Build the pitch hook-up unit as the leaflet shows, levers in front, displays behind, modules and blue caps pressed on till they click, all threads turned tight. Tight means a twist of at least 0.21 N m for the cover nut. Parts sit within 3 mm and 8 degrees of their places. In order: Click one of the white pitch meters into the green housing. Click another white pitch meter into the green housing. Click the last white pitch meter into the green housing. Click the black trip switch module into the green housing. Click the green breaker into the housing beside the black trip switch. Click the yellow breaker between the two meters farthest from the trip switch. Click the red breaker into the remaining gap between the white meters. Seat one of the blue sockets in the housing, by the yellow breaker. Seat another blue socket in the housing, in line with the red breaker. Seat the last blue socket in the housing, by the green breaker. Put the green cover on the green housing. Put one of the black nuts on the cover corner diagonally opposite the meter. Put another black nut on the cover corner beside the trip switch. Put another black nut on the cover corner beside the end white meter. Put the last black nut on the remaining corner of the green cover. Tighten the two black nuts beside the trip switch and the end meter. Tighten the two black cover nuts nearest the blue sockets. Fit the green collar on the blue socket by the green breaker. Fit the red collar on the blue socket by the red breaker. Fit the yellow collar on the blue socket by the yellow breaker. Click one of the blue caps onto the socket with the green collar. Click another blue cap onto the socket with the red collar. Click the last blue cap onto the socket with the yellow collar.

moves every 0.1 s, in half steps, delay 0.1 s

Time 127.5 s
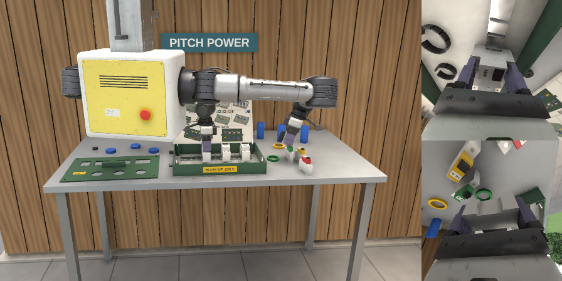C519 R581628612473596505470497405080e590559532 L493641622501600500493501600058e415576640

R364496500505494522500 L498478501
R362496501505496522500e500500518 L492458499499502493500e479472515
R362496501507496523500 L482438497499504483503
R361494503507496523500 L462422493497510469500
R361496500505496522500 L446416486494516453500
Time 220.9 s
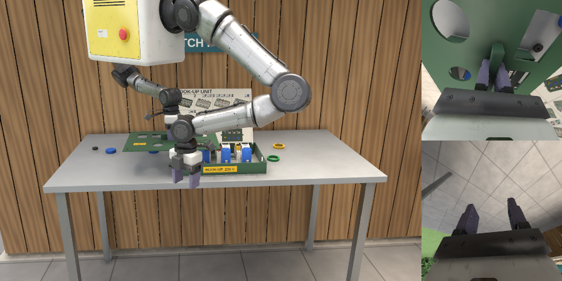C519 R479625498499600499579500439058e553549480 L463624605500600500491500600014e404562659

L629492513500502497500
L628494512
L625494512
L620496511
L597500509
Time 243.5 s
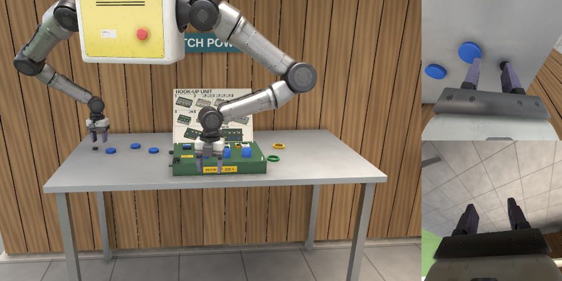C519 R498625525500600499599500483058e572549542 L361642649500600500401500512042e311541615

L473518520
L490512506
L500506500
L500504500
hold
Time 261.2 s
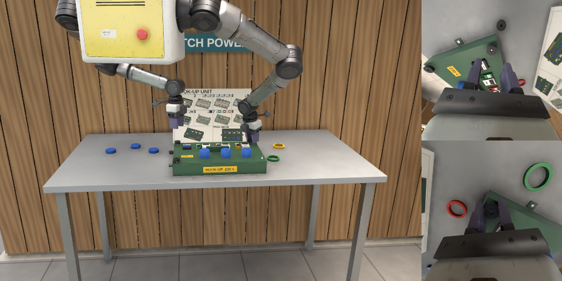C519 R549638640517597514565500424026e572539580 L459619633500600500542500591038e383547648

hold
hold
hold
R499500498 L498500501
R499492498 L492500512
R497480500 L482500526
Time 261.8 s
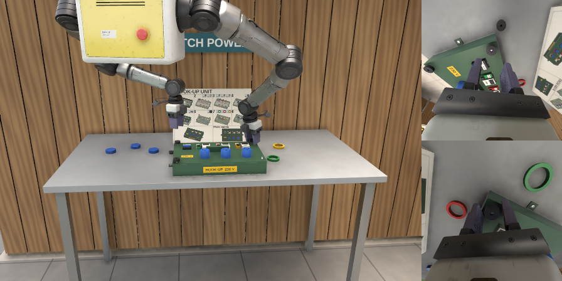C519 R549639640517597515565500424038e571539580 L459619633500600500542500591038e383547648

R486464502501508502500 L466500550
R470458502503518503504 L450500571
R439464502504534507500 L437500590e445468515
R409478504503548510500 L429500599e442464515
R385490503503560513500 L428500603
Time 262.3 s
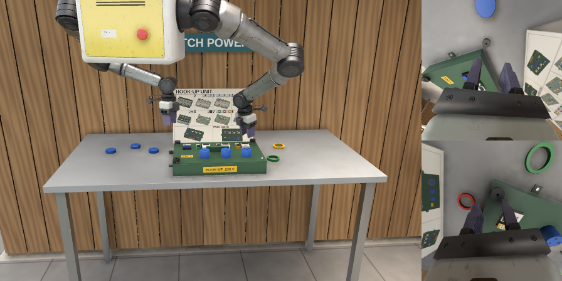C519 R538630640516598513546505411038e572539581 L446619652500600500542500591038e371540651

R374498502503566516500e456546532 L426500602
R371500502503570516500e449550533 L433500594
R372502504503570513500 L442500583
R369502501502572512500 L458502559
R369502501500572513500 L474500538
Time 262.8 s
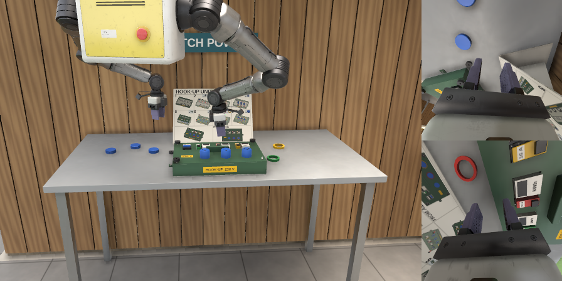C519 R508630641510599509492509401042e561549587 L431619674500600500542500591038e362536652

R372500501500572513500 L490500516
R374500502499570511500
R371500502498570510500
R371500502499572508500
R376502503498568507500e401544513
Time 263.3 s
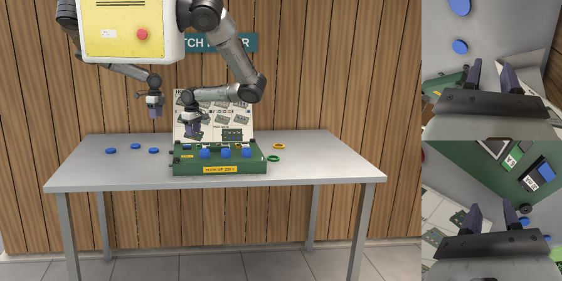C519 R474630642504600503434505425042e540565592 L429619677500600500542500591038e361535652

R389506502498562507500e407536511
R413508503497548505500 L500500500
R442512499498532504500
R472512501498518501500
R492510499
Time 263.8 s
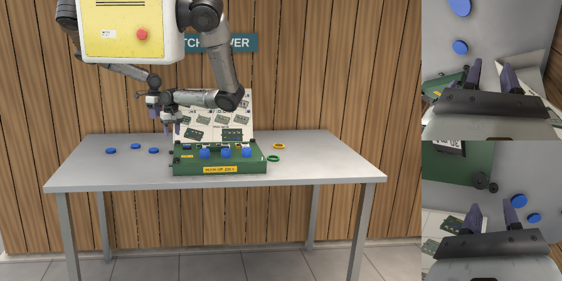C519 R452632642500600500408500461042e518574594 L429619677500600500542500591038e360535652

hold
R500502500
hold
hold
hold
R500508500501502502500
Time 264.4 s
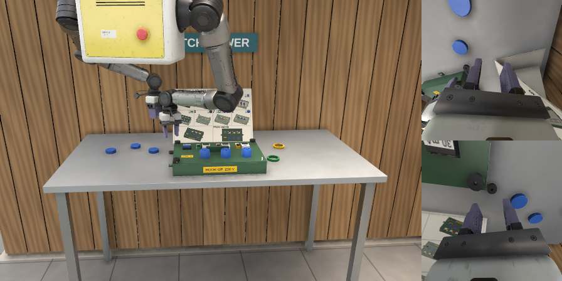C519 R451633642500600500408500462042e516575594 L429619677500600500542500591038e360535652

R501520502501504502500
R500538503500510500500
R498552504500514500500
R497562505500516500500
R498564504500516500500
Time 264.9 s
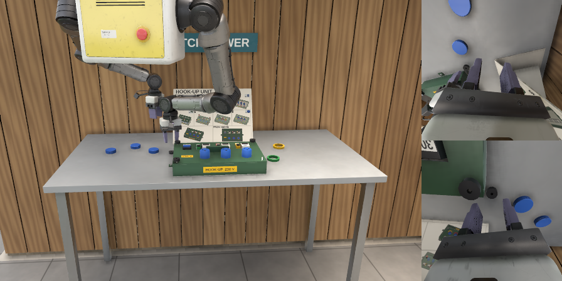C519 R451643643500600500404500470042e512577592 L429619677500600500542500591038e360535652

R500560506500514500500
R500554503
R501540502502504499500
R500524500
R500510500
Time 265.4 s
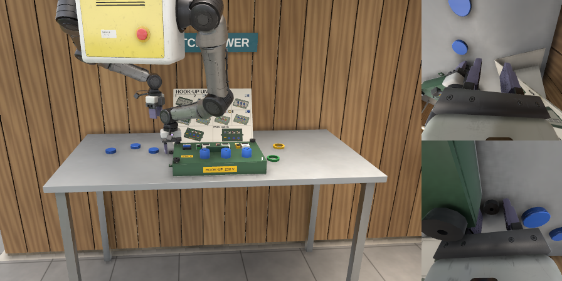C519 R451655644500600500403500477042e506578591 L429619677500600500542500591038e360535652

hold
hold
R500500500501500502460
R500500500500500500460
R500500500500500500460
hold
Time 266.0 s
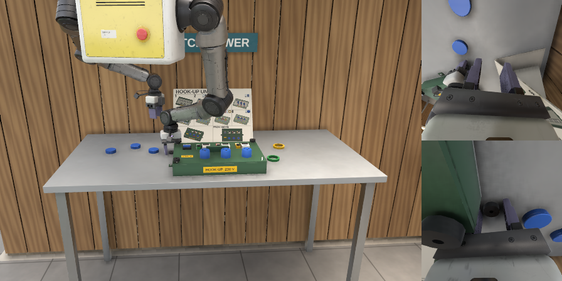C519 R451656643500600500403500477042e506579591 L429619677500600500542500591038e360535652

hold
R500500500500500500465
hold
hold
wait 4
R500488500
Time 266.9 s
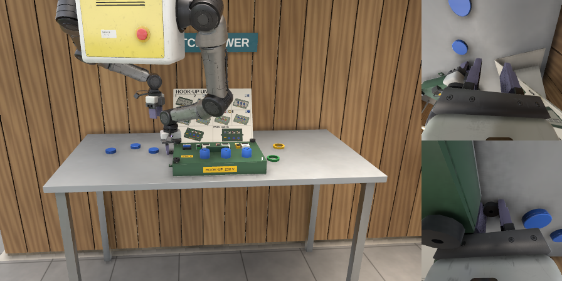C519 R451656644500600501403500477026e505579591 L429619677500600500542500591038e360535652

R500474500
R501454502
R501434502e531490508
R502418499
R507414496
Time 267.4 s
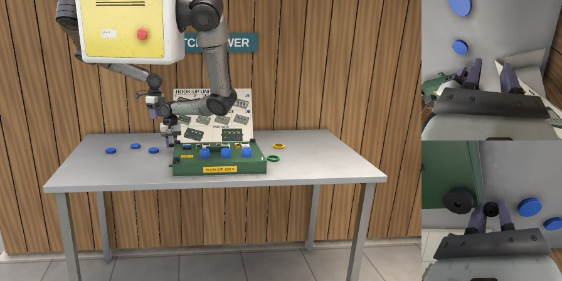C519 R451644644500600501403500477026e510578591 L429619677500600500542500591038e360535652

R522426486498496501500
R543442477498494501500
R576464459499490498500
R598480446499486498500
R612492437500484500500e612474444
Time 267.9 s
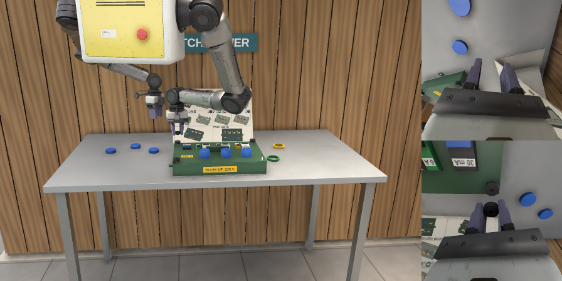C519 R462629638500600501404500472026e524575589 L429619677500600500542500591038e360535652

R615496434498482501500
R616496436500482500500
R614494437500484500500
R615494434499484498500
R616494436499482498500
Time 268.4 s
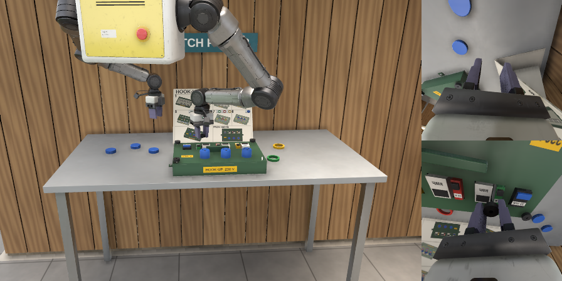C519 R491627621499600501409500458026e552566572 L429619677500600500542500591038e360535652

R614496437500482500500
R614496437500484500500
R613496435500484500500
R615494434498484501500
R616494436498482501500
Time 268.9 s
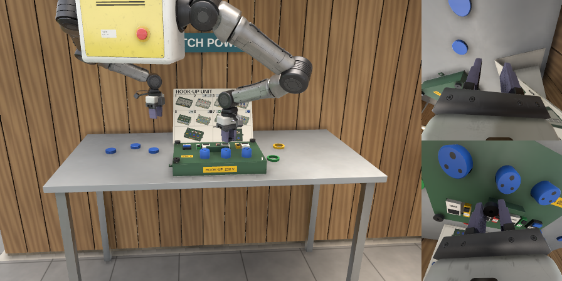C519 R524626602499600501418500443026e576542551 L429619677500600500542500591038e360535652

R614494437500482500500
R607500441500484500500
R594508447500486500500
R569520460500490500500
R543528477
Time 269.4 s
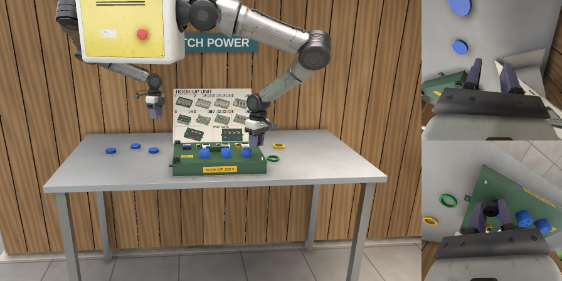C519 R548626589499600500426500433026e584525541 L429619677500600500542500591038e360535652

R519528489499498498500
R506522495
R500512500
R498506501
hold
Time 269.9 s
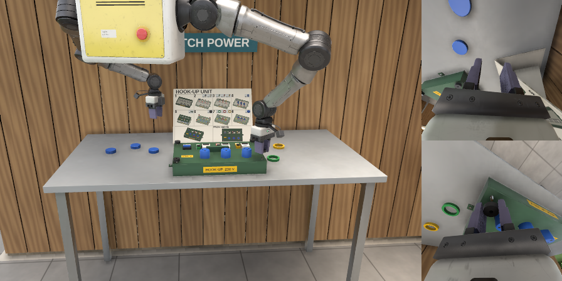C519 R552632587500600500427500432026e584525541 L429619677500600500542500591038e361535652

hold
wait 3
R500504500
R502510499
R502520499501500502500
R500526500
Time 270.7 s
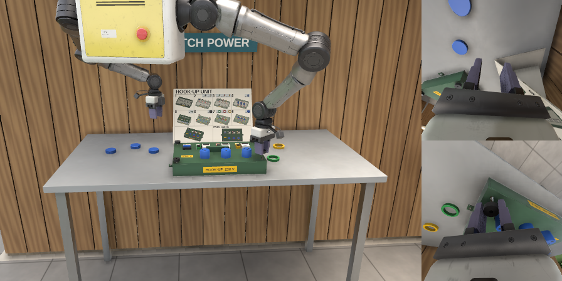C519 R552633587499600500427500432026e583526541 L429619677500600500542500591038e361535652

R500528500
R499524498
R500518500
R501512502
hold
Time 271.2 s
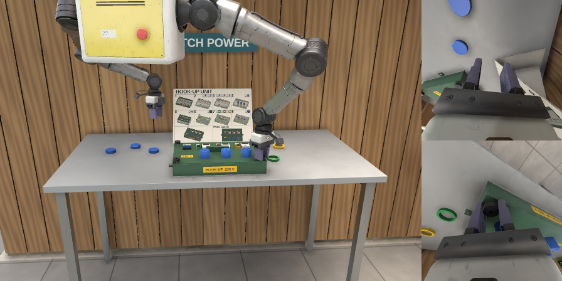C519 R552639587499600501427500432026e582531541 L429619677500600500542500591038e361535652

R503502500
hold
hold
R503502500500500500512
hold
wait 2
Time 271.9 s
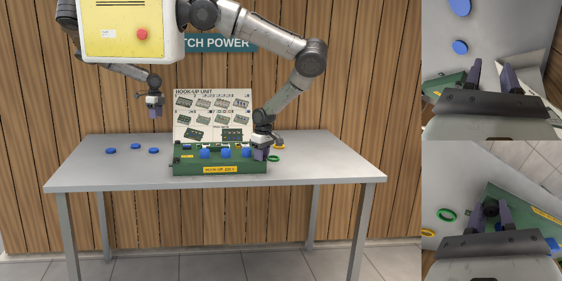C519 R552639587499600501427500432038e582531542 L429619677500600500542500591038e361535652

hold
hold
R500494500 L503500497500494500500
R500484500 L508502491500482500500
R500468503500498500500 L518504474500460500500
R500450506500494500500 L529508460500434500500
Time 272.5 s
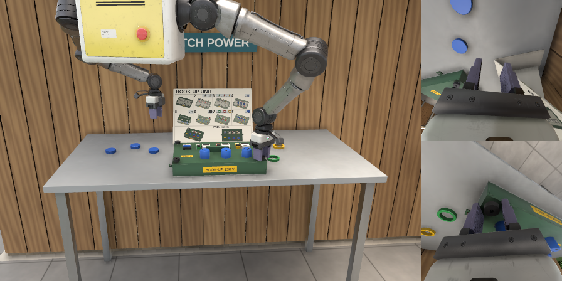C519 R552638587499600501427500432038e582530541 L429619676500600500537500593038e361536652

R500442518500478500500 L537512448500412500500e515532487
R498450538500456500500 L543512440500398500500e520538483
R496470564500432500500 L545512436498390501500e520546478
R492490583500410500500e493522548 L545512436499388498500e524552472
R494500595500396500500 L545514436500388500500e523554468
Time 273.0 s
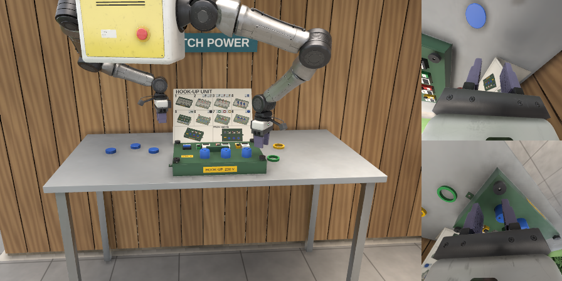C519 R552626594499600500450500413038e584525543 L439622663500600500461500592038e365544648

R493502600502390499500 L545512436500388500500e524554464
R495504599502388499500 L545512436500388500500
R493504600500388500500 L545512436500388500500
R493504597500390500500 L543514437500390500500
R493504597500392500500 L546514437500392500500e534556445
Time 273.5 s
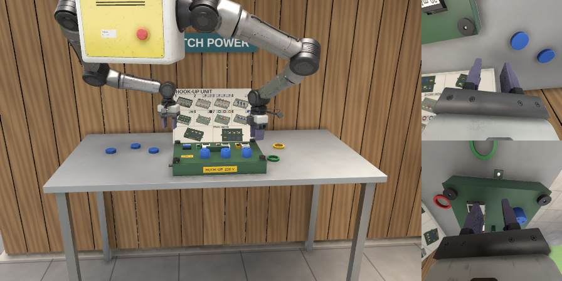C519 R550627619499600500542500409038e580533560 L450625646500600500402500518038e371559638

R495508583502404499500 L539516444500404500500e531548450
R496512566502424499500 L531518456500424500500
R497514542500450500500 L518520472500450500500
R498516523500474500500 L508518485500476500500
R499512508 L503512497500492500500
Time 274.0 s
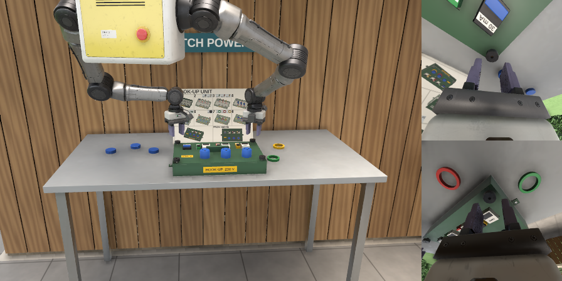C519 R549630639500600499594500465038e573539576 L459630633500600500417500444038e379572625

R500508500 L502506499
L502504499
R502502499500500500500
R500500500
hold
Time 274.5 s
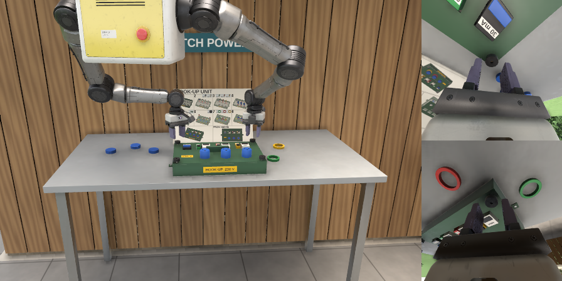C519 R549631640500600500594500467038e573539576 L460631633500600500418500443038e379572624

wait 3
R500508500 L500506500
R500516500 L500516500
R497526500 L502526499502498499500
R498532501 L502532499
R500530500 L500530500
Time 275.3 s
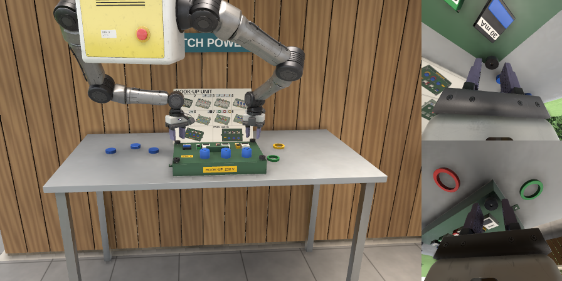C519 R549634640500600499594500466038e572541577 L460634633500600500418500442038e380573623

R500520500502500499462 L500520500500500500462
R500510500 L500510500
R500502500500500500500
hold
hold
